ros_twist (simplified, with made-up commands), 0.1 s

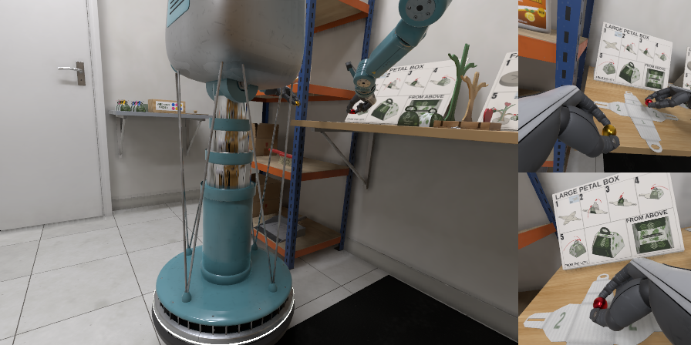R 519 -43 828, 18 79 -59, 97 -24 -3, 9, tips 15 29 124, 15 64 125, 6 44 69. L 369 127 851, 21 -79 -58, -97 -26 1, 9, tips 15 -30 124, 15 -64 126, 6 -44 68. Base. Camera -378 -714 785, 56 80 -21, 83 -56 5

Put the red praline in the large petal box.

right_twist: {linear: {x: 0.003, y: 0.011, z: -0.029}, angular: {x: 0.00, y: 0.00, z: 0.00}}
right_gripper: {position: 0.000}
right_thumb: {thumb_x: 0.000, thumb_y: 0.000, thumb_z: 0.000}
right_index: {index_x: 0.000, index_y: 0.000, index_z: 0.000}
right_middle: {middle_x: 0.000, middle_y: 0.000, middle_z: 0.000}
left_twist: {linear: {x: 0.000, y: 0.000, z: 0.000}, angular: {x: 0.00, y: 0.00, z: 0.00}}
left_gripper: {position: 0.000}
left_thumb: {thumb_x: 0.000, thumb_y: 0.000, thumb_z: 0.000}
left_index: {index_x: 0.000, index_y: 0.000, index_z: 0.000}
left_middle: {middle_x: 0.000, middle_y: 0.000, middle_z: 0.000}
cmd_vel: {linear: {x: 0.000, y: 0.000}, angular: {z: 0.00}}
